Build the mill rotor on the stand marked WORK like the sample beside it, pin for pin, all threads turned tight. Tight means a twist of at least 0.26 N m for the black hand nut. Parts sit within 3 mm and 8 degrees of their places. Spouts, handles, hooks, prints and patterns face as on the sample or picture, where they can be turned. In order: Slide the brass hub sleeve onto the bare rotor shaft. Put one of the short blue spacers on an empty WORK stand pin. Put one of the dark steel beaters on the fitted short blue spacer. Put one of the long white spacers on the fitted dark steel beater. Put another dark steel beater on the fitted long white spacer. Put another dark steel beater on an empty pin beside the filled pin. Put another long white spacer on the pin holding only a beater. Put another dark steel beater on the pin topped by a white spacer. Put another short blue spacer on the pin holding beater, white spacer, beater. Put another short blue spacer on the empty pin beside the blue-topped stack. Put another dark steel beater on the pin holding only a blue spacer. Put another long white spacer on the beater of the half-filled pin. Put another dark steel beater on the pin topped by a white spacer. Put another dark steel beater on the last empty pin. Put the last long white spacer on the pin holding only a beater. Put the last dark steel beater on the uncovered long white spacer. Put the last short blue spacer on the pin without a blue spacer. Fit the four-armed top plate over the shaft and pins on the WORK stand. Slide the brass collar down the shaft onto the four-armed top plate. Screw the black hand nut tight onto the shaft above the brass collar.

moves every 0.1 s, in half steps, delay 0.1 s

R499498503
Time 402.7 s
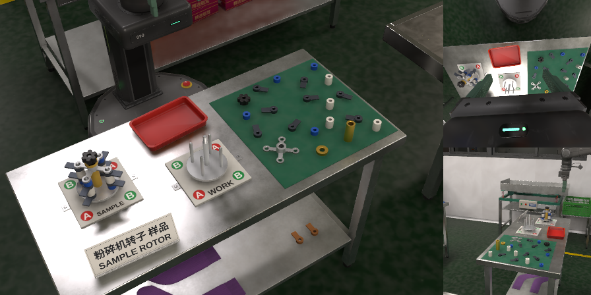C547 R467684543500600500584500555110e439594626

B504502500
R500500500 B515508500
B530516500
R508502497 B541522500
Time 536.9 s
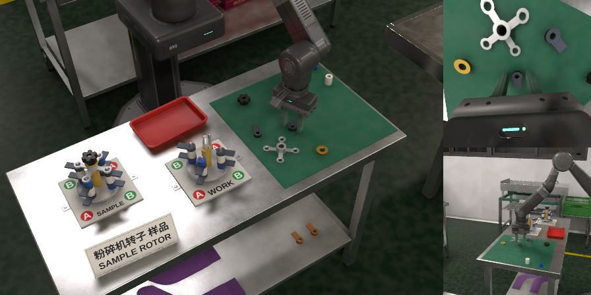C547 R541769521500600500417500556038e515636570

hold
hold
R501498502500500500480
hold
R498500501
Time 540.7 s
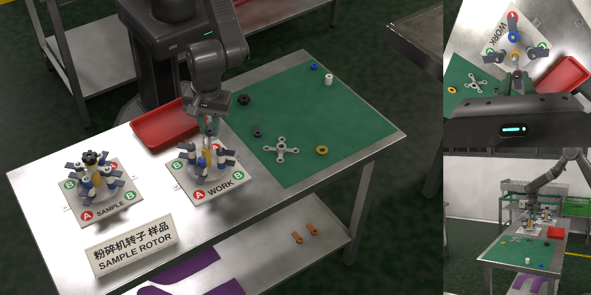C547 R485744492500600501403500524023e479623560

R499530503
R499542503
R501550502
R501552502
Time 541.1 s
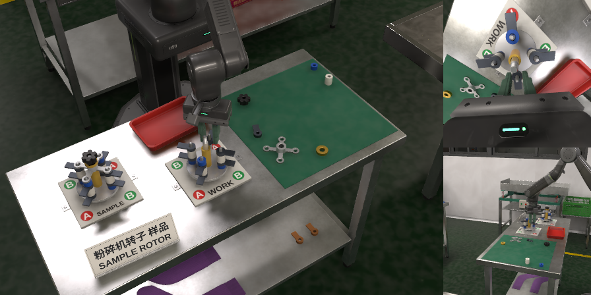C547 R485753492500600500403500524023e480628556

R499542503
R499528503
R501516502
R501508502
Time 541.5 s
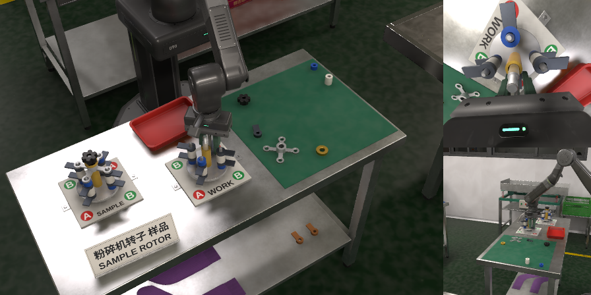C547 R485761492500600500403500524023e481632553

hold
hold
hold
R500500500500500500513
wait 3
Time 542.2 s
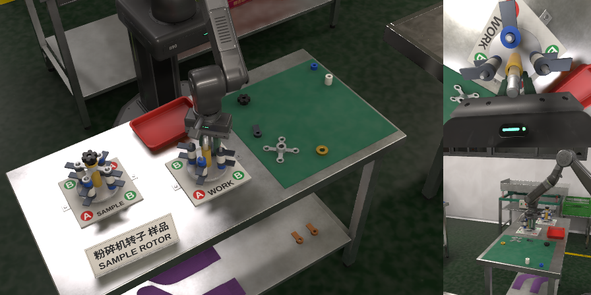C547 R485761492500600500403500524026e481633553

hold
R499498503
R499488503
R501468502
R501440502
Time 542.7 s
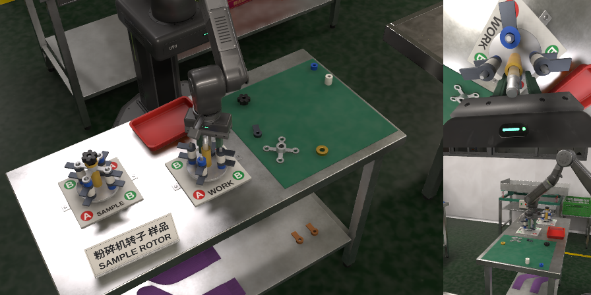C547 R485758492500600500403500524036e481631554

R501406502
R510392511
R526396527
R550420546
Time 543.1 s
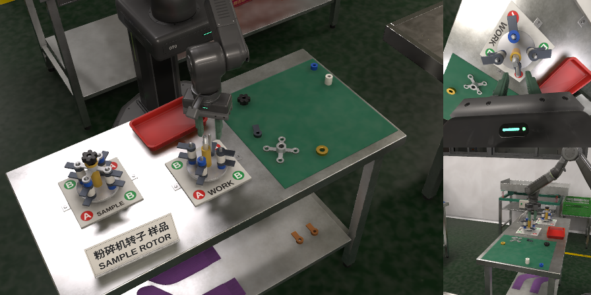C547 R487740494500600500403501524036e479619565

R574450567
R589478579
R593496584
R593508584
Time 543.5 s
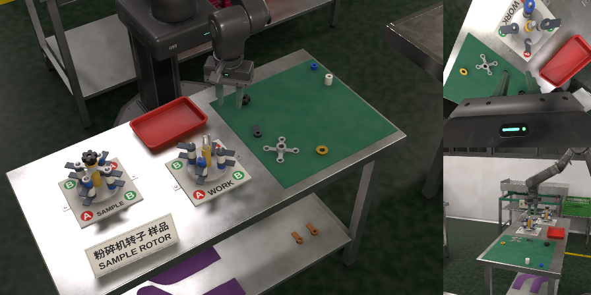C547 R506731511500600500403500524036e486612578

R592514582
R590520581
R590524581
R588528582
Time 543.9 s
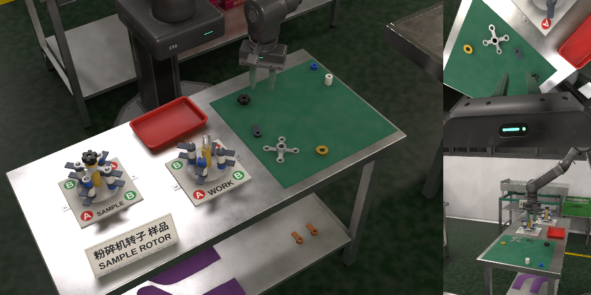C547 R524734527500600500403500524036e496611587

R590530581
R587534580
R587536580
R586538578502498499500
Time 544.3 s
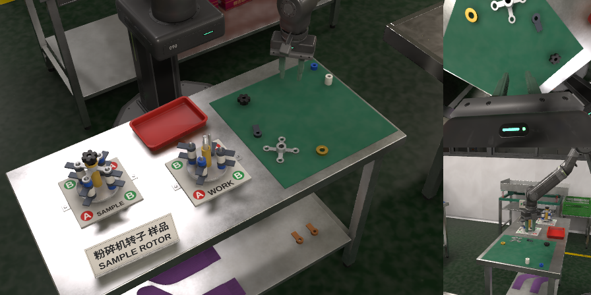C547 R544742545500600500403500524036e508615594

R584540579
R583544575
R580546572
R563542561
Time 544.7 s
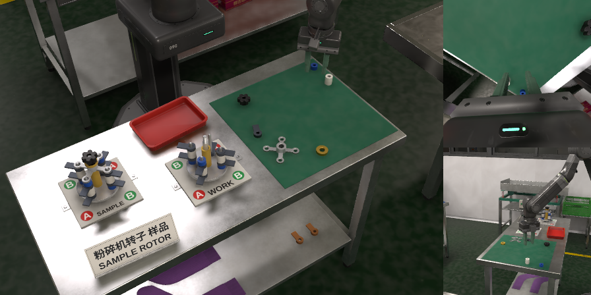C547 R564751562500600500403500523036e522622601

R541532539
R519520519
R506508506
hold
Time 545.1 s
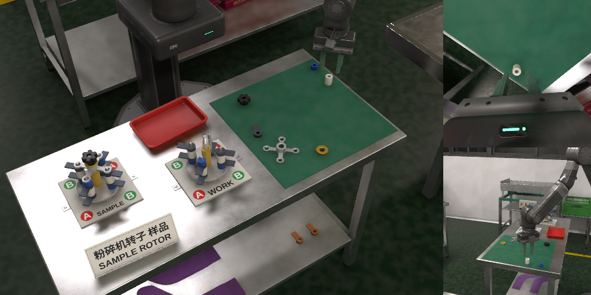C547 R572758569500600500403500523036e528626604

hold
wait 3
R496496499
hold
R496498499
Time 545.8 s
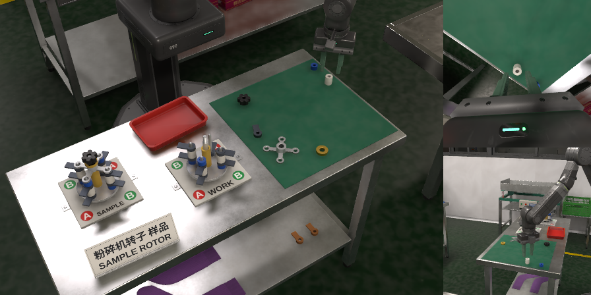C547 R572758569500600500403500523036e527626604

hold
hold
R500510500
R500524500498500501500
R498532501
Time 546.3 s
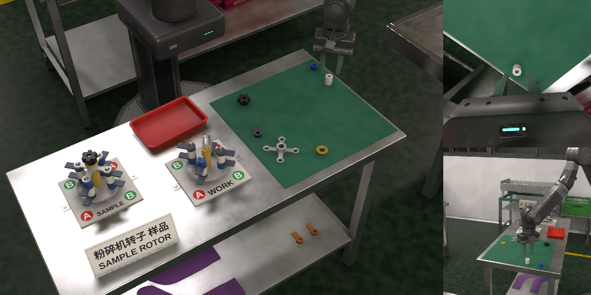C547 R572760569500600500403500523036e529628603

R496532501
R498524501
R498516501
hold
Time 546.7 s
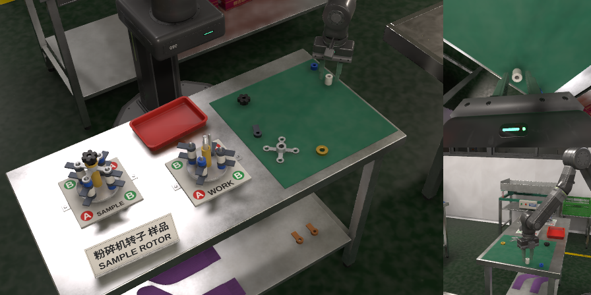C547 R572766569500600500403500523036e532632602

R498500501
hold
hold
R498498501500500500479
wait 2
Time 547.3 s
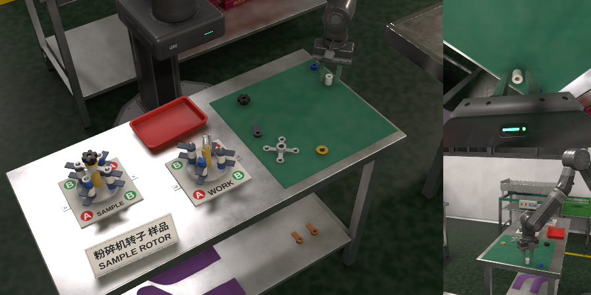C547 R572767569500600500403500523036e532632602

hold
hold
hold
R497496499500500500493
R495482498500500500504
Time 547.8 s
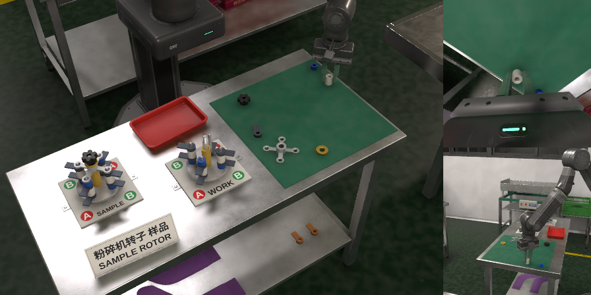C547 R572767569500600500403500523021e532632602

R489466493
R466456474
R442452450
R425454435
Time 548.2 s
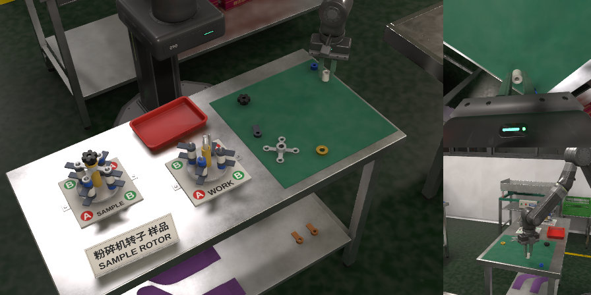C547 R563757561500600500403500523021e524625600

R418460429
R415466426500500500500
R415470426
R413474426
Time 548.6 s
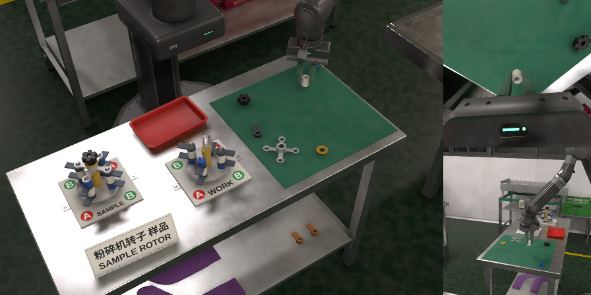C547 R547751546500600500403500523021e512619591

R412474425
R412476425
R415478426
R415480426
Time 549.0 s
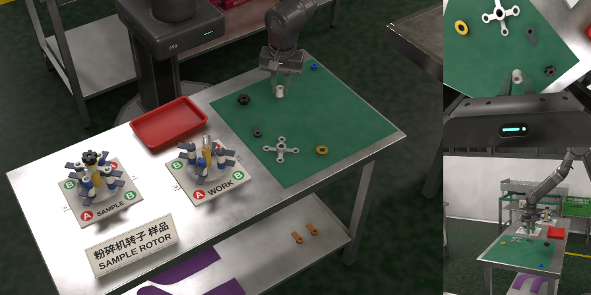C547 R528745530500600500403500523021e500616582

R412482425
R412482425500500500500
R415482426
R413484426
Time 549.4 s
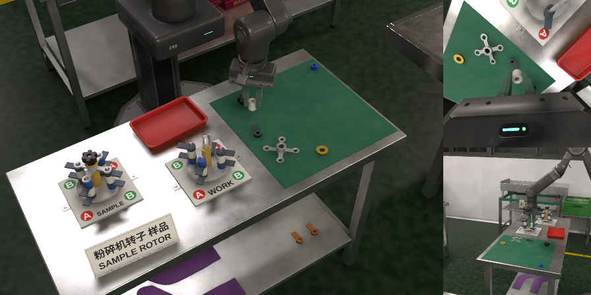C547 R508742512500600501403500523021e490616574

R413486426
R418488427
R424492433
R443496452
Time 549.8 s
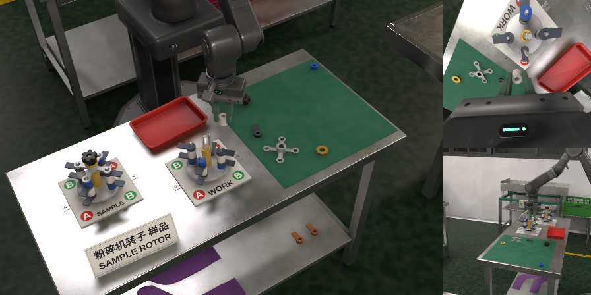C547 R490739496500600501403500523021e480620565

R464496470
R483498489
hold
R501498502
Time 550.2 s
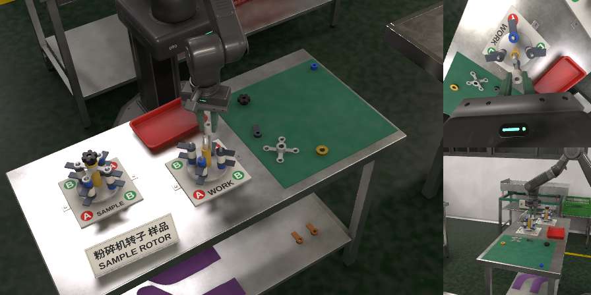C547 R485739492500600500403500523021e478621562

hold
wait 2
R501498504
R504498505
hold
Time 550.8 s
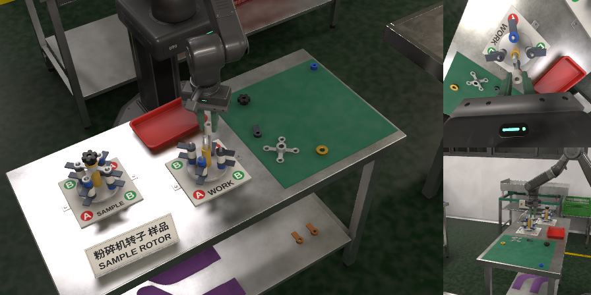C547 R485739492500600500403500523021e478621563

hold
hold
R498506501
R498514501
R499518503
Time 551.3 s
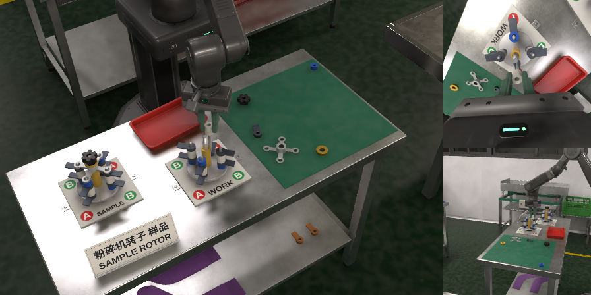C547 R485741492500600500403500523021e478622562

R501520502
R501532502
R501542502
R501542502
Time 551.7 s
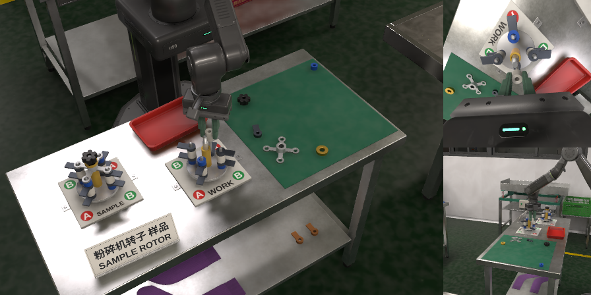C547 R485748492500600500403500523021e479625559

R499536503
R499530503
R499524503
R501516502
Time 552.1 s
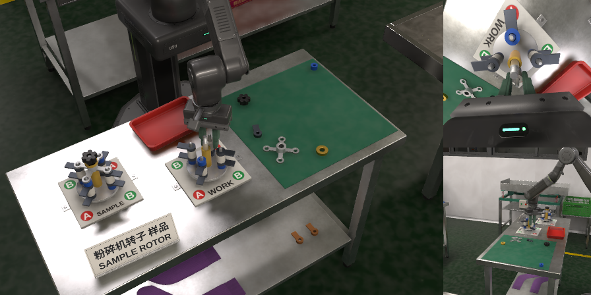C547 R485756492500600500403500523021e480629555

R501508502
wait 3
R501500502500500500517
hold
hold
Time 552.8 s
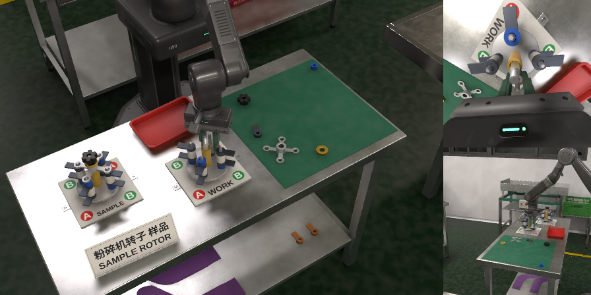C547 R485757492500600500403500523021e481630555

hold
hold
hold
R498488501
R498472501
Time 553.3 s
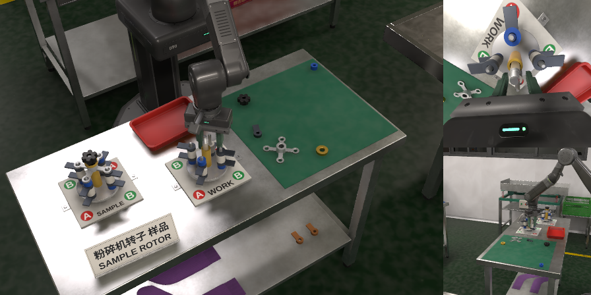C547 R485757492500600500403500523038e481630555

R499450503
R501424502
R510424509500498500500
R527448522500492500500
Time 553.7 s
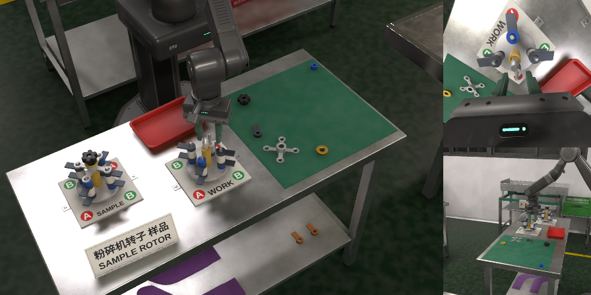C547 R485744492500600500403500523038e479622562

R549486538500486500500
R571518552500482500500
R580542559500478500500
R580554561500474500500
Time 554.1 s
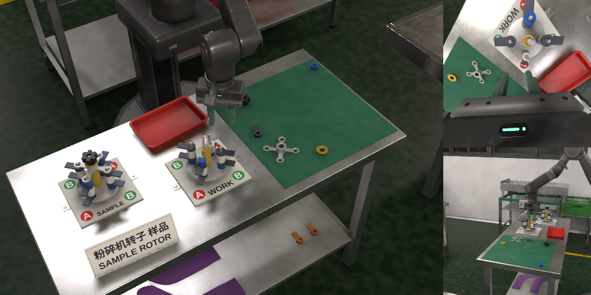C547 R498743501500600500401500511038e487621567

R575560559500474500500
R569564552499476498500
R552558541499478498500
R532544525500482500500
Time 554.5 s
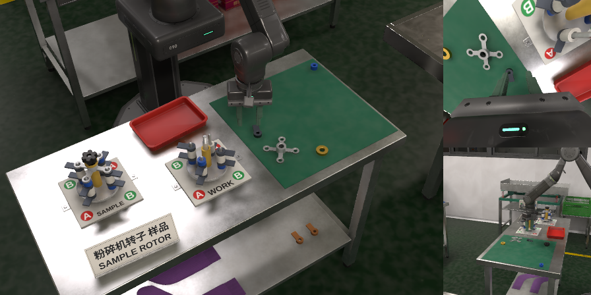C547 R514757513500600500400500492038e498626567

R515526512500488500500
hold
hold
R498498501499500498500
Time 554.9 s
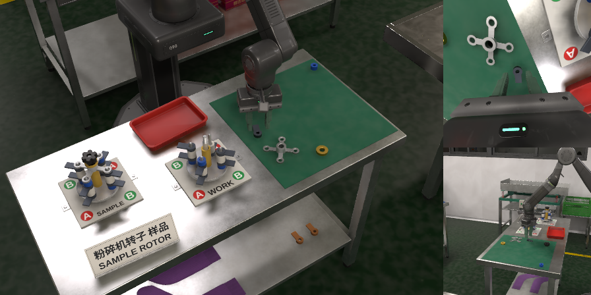C547 R517762515500600500401500484038e501628567

hold
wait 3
R498498501
hold
hold
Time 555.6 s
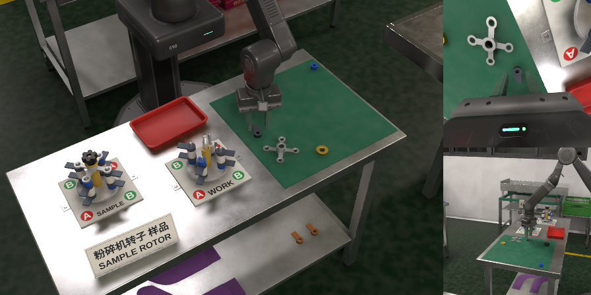C547 R517762515500600500401500484038e500628567

hold
R498512501500498500500
R498522501
R500524500
R501518502
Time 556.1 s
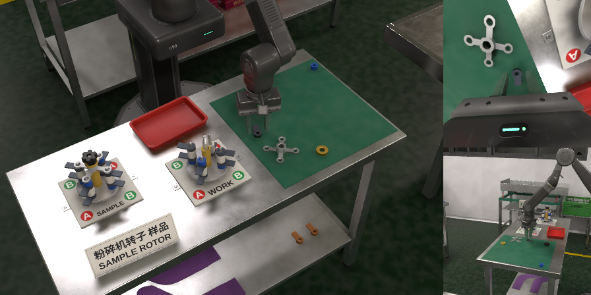C547 R517766515500600500401500483038e502631565

R499514503
R498510501
R500506500
hold
